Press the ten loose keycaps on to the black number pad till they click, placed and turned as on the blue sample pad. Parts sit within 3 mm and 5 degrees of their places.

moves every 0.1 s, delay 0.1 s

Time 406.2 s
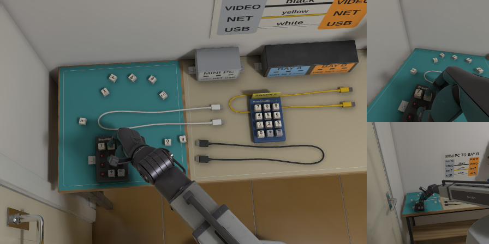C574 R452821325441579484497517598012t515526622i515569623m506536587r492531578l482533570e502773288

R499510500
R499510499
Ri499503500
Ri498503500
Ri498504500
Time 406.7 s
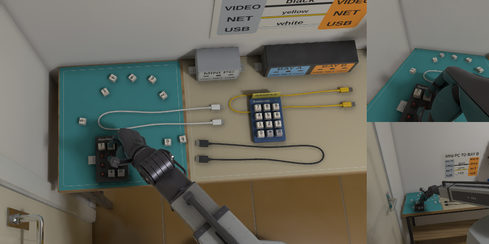C574 R452822326440579486497516599011t515526622i516567623m506536587r492531578l482533570e502775288

R498506499
R498495499i497505500
R498483501498499499500t500501500i498503500
R498479513500495498500t500502500i500499500
R498483526502491498500t501507498i501493499m500499497r500500498l501499499
R498489538503487498500t500501500i500499500m500500499r499500500l500500501
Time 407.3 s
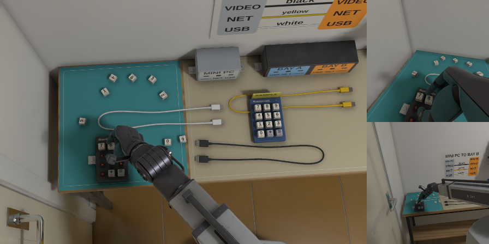C574 R451816329444581483492516598011t515527622i515569623m506536587r492531578l482533570e501768294

R497493546504485497500t500502500i500499500l500500501
R497497549506484497500t501505499i501496499m500499498r500500498l501500499
R497501549506484497500t500498501i500501500m500500501r500501500l501500501
R497505549506484498500
R497507548506484498500i500502500r500500501
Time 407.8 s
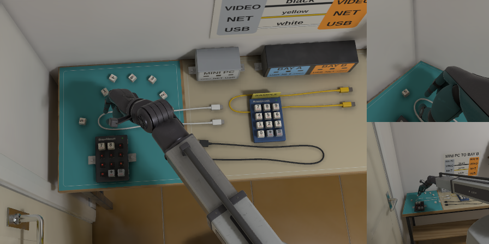C574 R450814354455586475464508593005t515530621i516566622m506536585r491532578l482532570e500768324

R498509545506485499500i500501500
R498510541506487499500i500500501
R498510533505490499500i500499500
R499508523503493500500i500501500
R501504512502497500500
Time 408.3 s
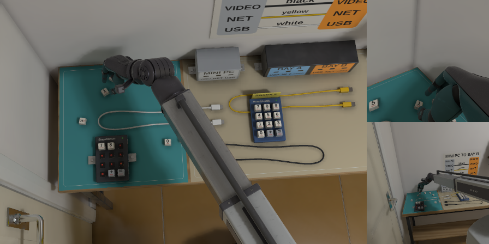C574 R449819375464590474442501582009t515527622i516567623m506536587r491532579l482532571e498772348

R501501504501499500500r500500499
Ri499500500
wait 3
R500499500
hold
hold
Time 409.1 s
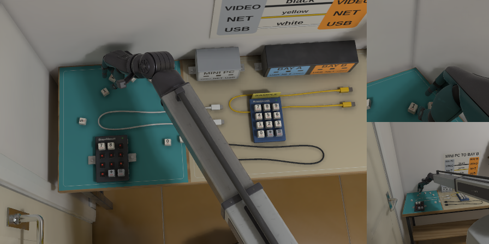C574 R449820377465590474441500581010t515527622i515568623m506536587r491532579l482532570e498773349

hold
R496509495500501500500
R493518490500502500500
R493519491500503501500
R495515493
R497511495500501500500
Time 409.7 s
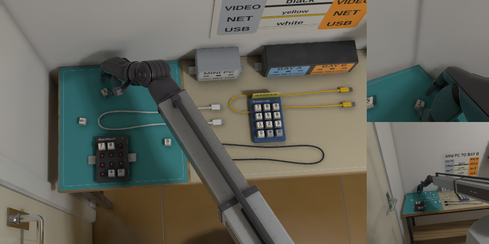C574 R446827373463590475443500582010t515527622i515568623m506536587r491532579l482532570e496779344

R499507498t500501500i500501500
R500504500
Rt501506499i501497500m500500499r500499498l500500499
Rt500501500i500501501m500500501r500500499l500501500
Rt500503500i500499500
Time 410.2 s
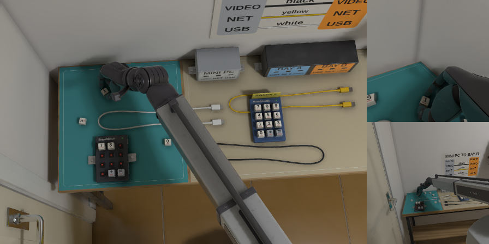C574 R445829373464590475444500583006t515530622i515567623m506536586r491531578l482532570e495781343

Rt499504500i500496499m500500501
hold
Rt500504500i501494499
Rt501500500i500501501
Rt501504498m500500498r500499499l501500500
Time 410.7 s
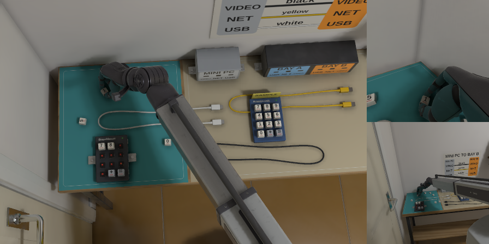C574 R445829373464590475444500583001t515533622i516564622m506536587r491532578l482533570e495781343

Rt501509496i501496499m500498496r500499496l501499497
Rt501511496i501492498m500498496l502499496
Rt500508497m500498496r500499496l502499496
Rt501508498i501490498m500498496r500499496l502499496
Rm500498496r500499496l501499496
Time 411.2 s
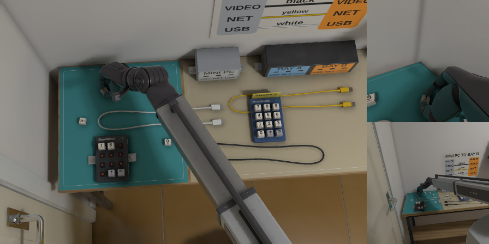C574 R445829373464590475444500583000t515537621i516565622m506534582r492530574l483531565e495781343

Rt501509497i501491498m500499496r500499496l501499496
Rm500499496r500499496l501499496
R501496500m500499496r500499496
R501489500m500499496r500499496l500500498
R501483494500502500500m500499496r500499496
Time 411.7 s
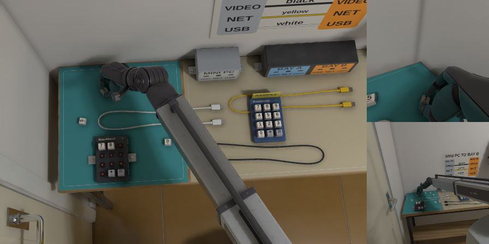C574 R445827373464590475444500583000t515536621i515564622m507532576r492529569l484530559e495779343

R502480482500505500500
R504480469500509500500m500500497r500500496l500501499
R505481458500512500500
R505484451500514500500
R506487448500515500500m500501498r500501498
